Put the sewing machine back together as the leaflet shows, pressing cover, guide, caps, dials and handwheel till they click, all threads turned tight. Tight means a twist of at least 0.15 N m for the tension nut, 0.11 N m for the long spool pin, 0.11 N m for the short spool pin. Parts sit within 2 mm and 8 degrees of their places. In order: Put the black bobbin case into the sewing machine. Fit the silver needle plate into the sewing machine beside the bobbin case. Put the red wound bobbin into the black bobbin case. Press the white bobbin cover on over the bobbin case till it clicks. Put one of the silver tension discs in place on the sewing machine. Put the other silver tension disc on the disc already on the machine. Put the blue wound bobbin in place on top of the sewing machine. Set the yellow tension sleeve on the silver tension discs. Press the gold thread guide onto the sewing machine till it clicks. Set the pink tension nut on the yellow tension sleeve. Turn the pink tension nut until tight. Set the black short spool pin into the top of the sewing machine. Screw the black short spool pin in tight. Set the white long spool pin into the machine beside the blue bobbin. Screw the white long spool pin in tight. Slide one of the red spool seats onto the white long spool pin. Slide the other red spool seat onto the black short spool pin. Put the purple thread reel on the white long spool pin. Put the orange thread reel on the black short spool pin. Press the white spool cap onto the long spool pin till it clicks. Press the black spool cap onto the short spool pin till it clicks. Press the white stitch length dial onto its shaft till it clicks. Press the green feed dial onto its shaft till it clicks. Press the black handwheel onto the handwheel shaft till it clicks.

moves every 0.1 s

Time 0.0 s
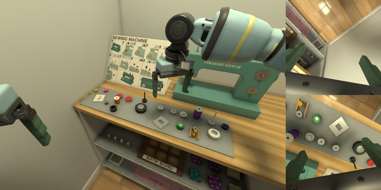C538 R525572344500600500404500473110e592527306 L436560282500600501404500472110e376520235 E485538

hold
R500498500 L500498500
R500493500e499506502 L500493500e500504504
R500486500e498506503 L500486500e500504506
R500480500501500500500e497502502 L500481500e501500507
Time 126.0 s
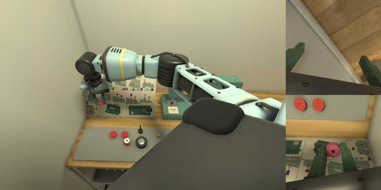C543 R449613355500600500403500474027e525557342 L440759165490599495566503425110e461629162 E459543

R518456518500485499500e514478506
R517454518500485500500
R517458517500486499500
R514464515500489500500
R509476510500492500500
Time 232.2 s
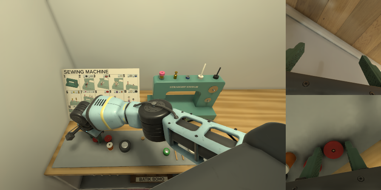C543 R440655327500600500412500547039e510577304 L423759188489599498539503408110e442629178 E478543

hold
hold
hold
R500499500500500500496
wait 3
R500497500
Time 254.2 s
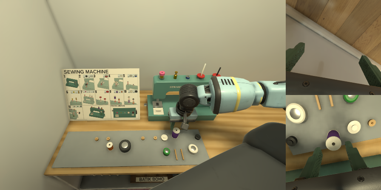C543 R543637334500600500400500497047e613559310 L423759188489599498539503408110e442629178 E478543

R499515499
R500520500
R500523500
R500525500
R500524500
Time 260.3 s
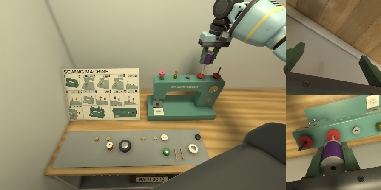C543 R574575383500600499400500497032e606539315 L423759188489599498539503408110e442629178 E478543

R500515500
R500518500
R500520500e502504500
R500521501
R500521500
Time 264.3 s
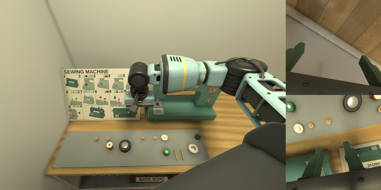C543 R494618336500600499400500497040e573555327 L423759188489599498539503408110e442629178 E478543

R451532474
R452532473501500500500e452517497
R453532474e453516494
R455530475e454517491
R461527478
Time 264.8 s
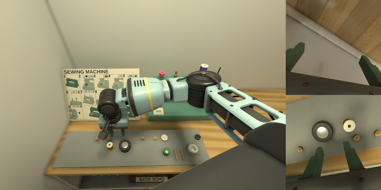C543 R469635321501600500400501497040e547565325 L423759188489599498539502408110e442629178 E478543

R469520483
R478514488
R487509492
R493504496
hold
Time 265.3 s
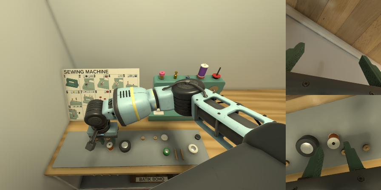C543 R460641316500600500400500497040e536570321 L423759188489599498539503408110e442629178 E478543

R500500500
hold
hold
R500502500
R500506500
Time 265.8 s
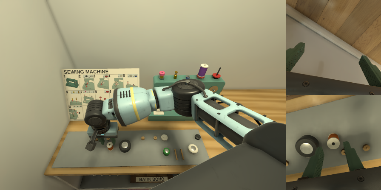C543 R461642316500600500400500497040e536570321 L423759188489599498539503408110e442629178 E478543

R500511500
R500515500500500501500
R500520501
R500523501
R500521500e496508495
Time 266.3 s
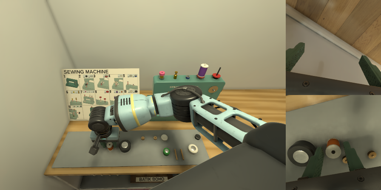C543 R461651317500600500400500497040e535575319 L423759188489599498539503408110e442629178 E478543

R500516500e497505497
R500510500
R500506499
hold
hold
hold
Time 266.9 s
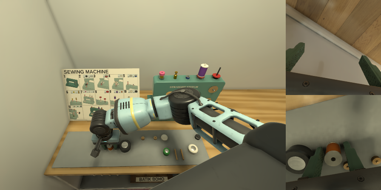C543 R461655316500600500400500497040e535577318 L423759188489599498539503408110e442629178 E478543

R500500500500500500483
hold
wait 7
R500501500500500500495
hold
hold
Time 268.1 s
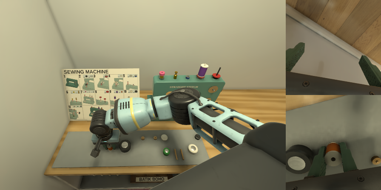C543 R461655317500600500400500497026e534577318 L423759188489599498539503408110e442629179 E478543

R500497500
R501493501
R507486504
R515480507
R528473513
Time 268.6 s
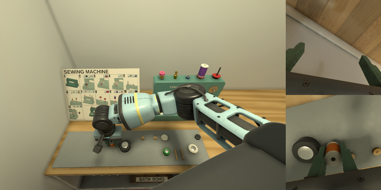C543 R465648319499600500400499497026e539574321 L423759188489599498539503408110e442629178 E478543

R540469518e541479516
R548467523e548476515
R550466524e551476510
R551466523e551478506
R550465524e550478502
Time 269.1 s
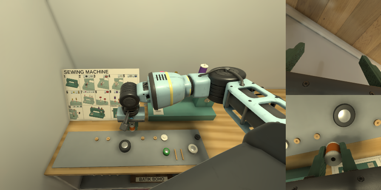C543 R490630331499600500400499497026e564563327 L423759188489599498539503408110e441629179 E478543

R551466524e549480498
R551464524e547479494
R551466523e545480491
R550466524
R550466524
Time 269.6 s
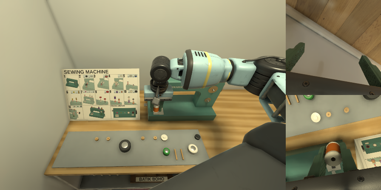C543 R518612344499600500400499497026e590552324 L423759188489599498539503408110e441629179 E478543

R551466524
R551466524
R550465524
R550465524e526485484
R550466524500500499500
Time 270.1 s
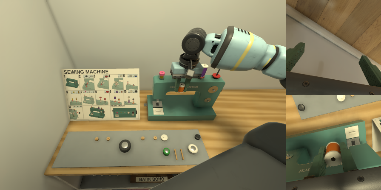C543 R545593357499600500400499497026e608545315 L423759188489599498539503408110e442629179 E478543

R550466524
R550466525
R551468525
R552469526
R553471527e503489496
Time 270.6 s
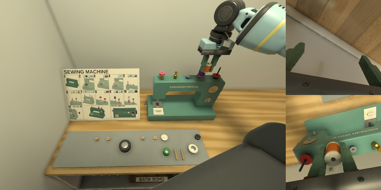C543 R572575371499600500400499497026e615541310 L423759188489599498539503408110e442629179 E478543

R551474527e498488500
R546479525e494490504
R539486522e492492505
R528495516
R516502510
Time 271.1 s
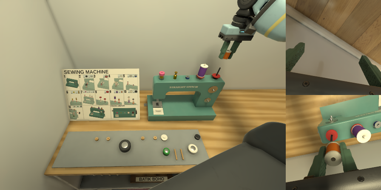C543 R593568382500600500400500497026e612536311 L423759188489599498539503408110e441629179 E478543

R507507505
R502507502
hold
R500502500
hold
hold
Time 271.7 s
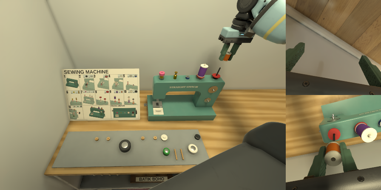C543 R594570383500600500400500497026e612537311 L423759188489599498539503408110e441629179 E478543

R499503501
R499507501
R499512501
R499516501
R499516501499500500500
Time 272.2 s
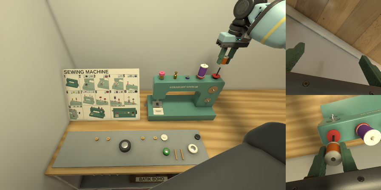C543 R594576383500600500400500497026e613539311 L423759188489599498539503408110e441629179 E478543

R499513500
R499511500
R500510500
R500511500
R500513500
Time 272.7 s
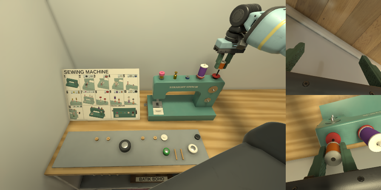C543 R593582383500600499400500497026e613541311 L423759188489599498539503408110e441629179 E478543

R500518500
R500520500
R500518500
R500514500
R500509500
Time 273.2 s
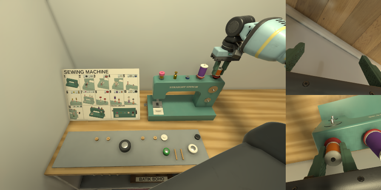C543 R594591383500600499400500497026e615545310 L423759188489599498539503408110e441629179 E478543

R500505501
hold
hold
R499500500500500500511
hold
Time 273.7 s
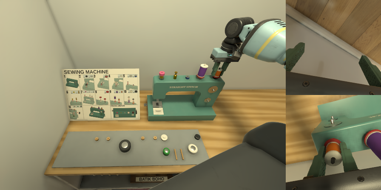C543 R593592383500600499400500497035e615545310 L423759188489599498539503408110e441629179 E478543

hold
hold
R500499500
R500494500
R500487500
R500479500
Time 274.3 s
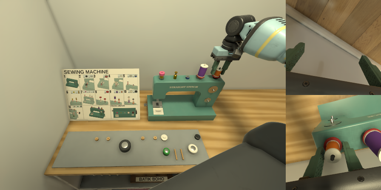C543 R593589383500600499400500497037e614544310 L423759188489599498539503408110e441629179 E478543

R499474499e498488500
R492474493
R483478486500500500510
R471485478500499500500
R461492471
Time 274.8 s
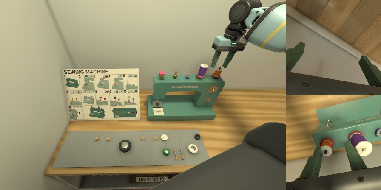C543 R586577378500600500400500497047e615540309 L423759188489599498539503408110e441629179 E478543

R456502469500499500500
R455512470500498500500
R455524473e499506502
R455533475499498501500e496506504
R455537477e492508507
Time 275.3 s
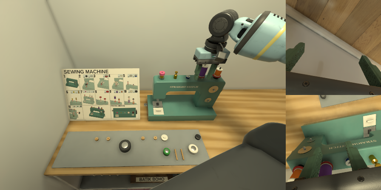C543 R563585362501600500400500494047e616543308 L423759187489599498539502408110e442629178 E478543

R455538478500499500500e488509510
R456541478500498500500e484511513
R456540478e482512514
R456538478500498501500e479513515
R456539477e475514516
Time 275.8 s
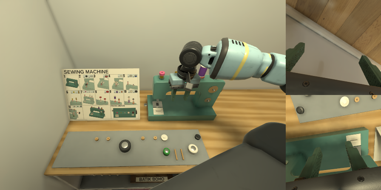C543 R539606350500600500400500491047e607548315 L423759188489599498539503408110e442629178 E478543

R456539478500498500500
R456539478
R456539478500498501500
R456539478
R457538478500498500500e461519511
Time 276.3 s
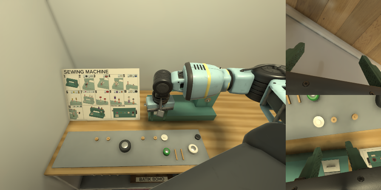C543 R515627338500600500401500488047e590559323 L423759188489599498539503408110e442629178 E478543

R458537479e459519509
R466529483e467517505
R476521488500499501500e477514502
R488510495
R497504498
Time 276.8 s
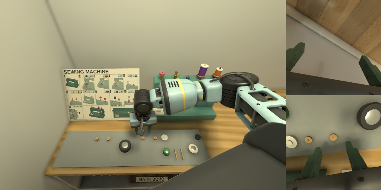C543 R500641330500600500401500486047e575566325 L423759188489599498539502408110e442629178 E478543

R500500500
hold
hold
B498495494
B495487485
B492479475
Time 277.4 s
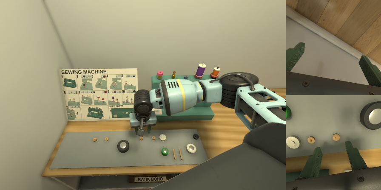C543 R500641330500600500401500486047e576566325 L423759188489599498538502408110e443629178 E478543

B491474470
B491473470
B492477475
B495486483
hold
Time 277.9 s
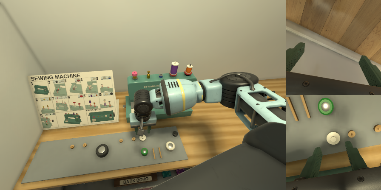C543 R499641330499600500401499486047e574566325 L422759188489599498539503408110e441629178 E478543

hold
hold
hold
hold
hold
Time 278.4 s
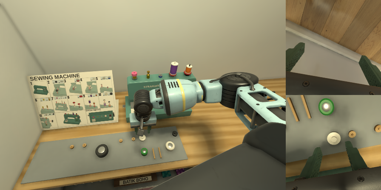C543 R500641330500600500401500486047e574566325 L423759188489599498539503408110e442629178 E478543

hold
hold
hold
R500501500
R500504500
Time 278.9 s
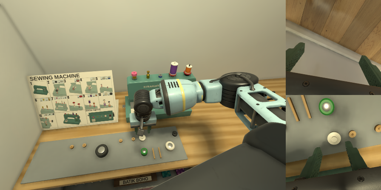C543 R500641330500600500401500486047e575566325 L423759188489599498539503408110e442629178 E478543

R500508499
R500511499
R500510500
R499507500
R499504500
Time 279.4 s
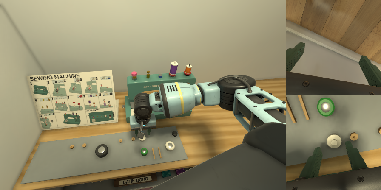C543 R500645330500600500401500486047e574569325 L423759188489599498539503408110e442629178 E478543

hold
hold
hold
R500502500
R500506500
R499511500
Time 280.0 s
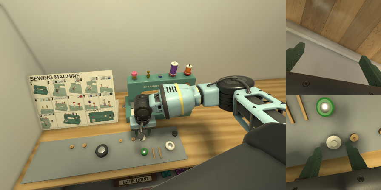C543 R500647330500600500401500486047e574570325 L423759188489599498539503408110e442629178 E478543

R499515499
R499516499
R500515500
R500510501
R500506500
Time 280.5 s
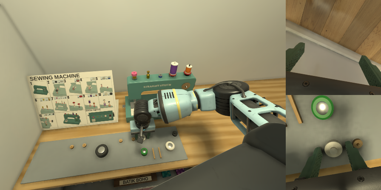C543 R500654329500600500401500486047e572574324 L423759188489599498539503408110e442629178 E478543

hold
hold
hold
R500500500500500500477
hold
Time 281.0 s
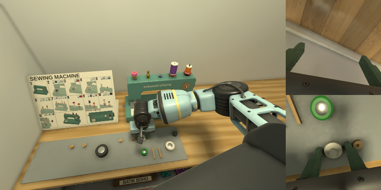C543 R499655329500600500401500486037e572574324 L423759188489599498539503408110e442629178 E478543

hold
hold
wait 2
R500497500
R501492501
R503483505
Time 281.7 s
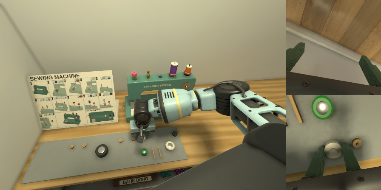C543 R500653330500600500401500486033e572573324 L423759188489599498539503408110e442629178 E478543

R507474509e508483504
R512463518e514476504
R518455525e519474503
R521450530e521473501
R523449532e519473500
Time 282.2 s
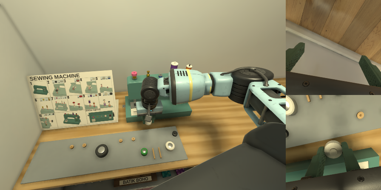C543 R508630342499600500401500486033e581562325 L423759188489599498539503408110e442629178 E478543

R523447533
R523448532
R522447532
R523447533
R523447533e504475499
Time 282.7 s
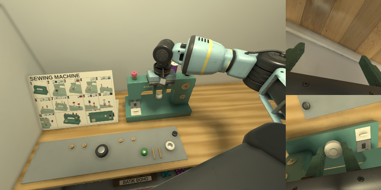C543 R520602359500600500401499486033e588549324 L423759188489599498539503408110e442629178 E478543

R523448532
R522448532
R522448532
R522447533
R522449532
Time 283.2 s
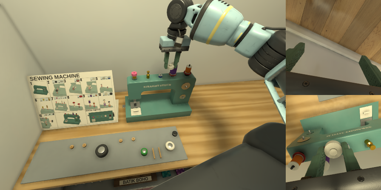C543 R532574377499600499401499486033e587537324 L423759188489599498539503408110e442629178 E478543

R519455528e482475501
R516465524
R512479517
R507494511
R504503505
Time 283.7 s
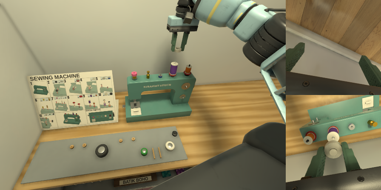C543 R539561387500600500401500486033e579529325 L423759188489599498539503408110e442629179 E478543

R501506502
R500505500
hold
hold
hold
R500504500
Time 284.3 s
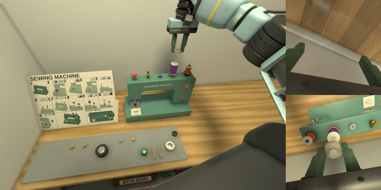C543 R539563387500600500401500486033e579530325 L423759188489599498539503408110e442629179 E478543

R500509500
R500515500
R500519500
R500520500
R500519500
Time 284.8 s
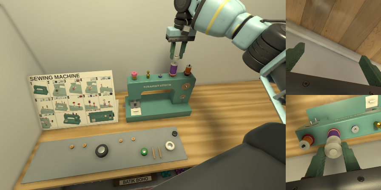C543 R539572387500600500401500486033e581534325 L423759188489599498539503408110e442629179 E478543

R500515500
R500511500
R499509500
R499509500
R500511500
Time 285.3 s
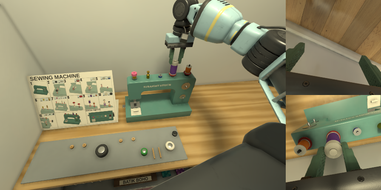C543 R538577387500600500401500486033e583537325 L423759188489599498539503408110e442629179 E478543

R501513500
R501516500499500500500
R500518500
hold
hold
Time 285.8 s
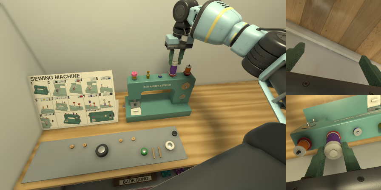C543 R538578388499600501401499486033e583538326 L423759188489599498539503408110e441629180 E478543

hold
hold
hold
R500511500
R500507500e500498500
R500503500
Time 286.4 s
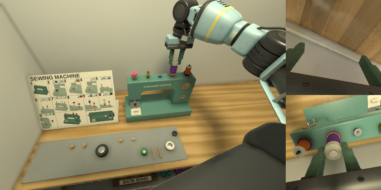C543 R539578387500600500401500486033e583537325 L423759188489599498539503408110e442629179 E478543

R500499500
hold
R500498500
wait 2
R500499500
hold
R500500500
R500500500500500500510
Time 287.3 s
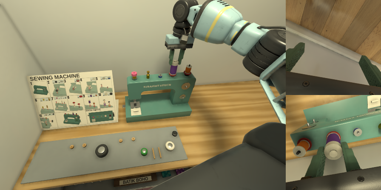C543 R539578387500600500401500486033e583537325 L423759188489599498539503408110e442629179 E478543

hold
hold
hold
R500500500
R500495500
R500490499
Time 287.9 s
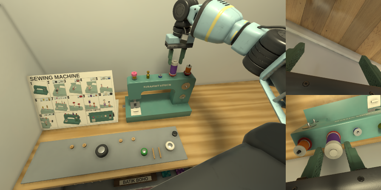C543 R539577387500600500401500486043e583536325 L423759188489599498539503408110e442629179 E478543

R500486496
R501487492
R502499483
R503513475
R503524471
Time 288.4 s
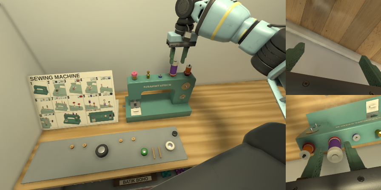C543 R539575380500600500401500486043e589536323 L423759188489599498539503408110e442629179 E478543

R503530471
R503536471e526514490
R502540473e521513491
R502543474
R502544475
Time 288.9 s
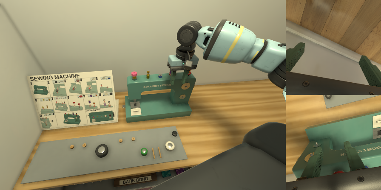C543 R541594365500600500401500486043e602544318 L423759188489599498539503408110e442629179 E478543

R502546475
R502545475
R502545474
R502545475e510512493
R502545475
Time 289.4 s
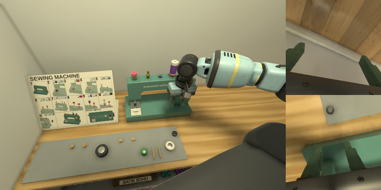C543 R542619351500600500401500486043e609553314 L423759188489599498539503408110e442629178 E478543

R501544475
R502543476
R502540478
R501534481
R501526485
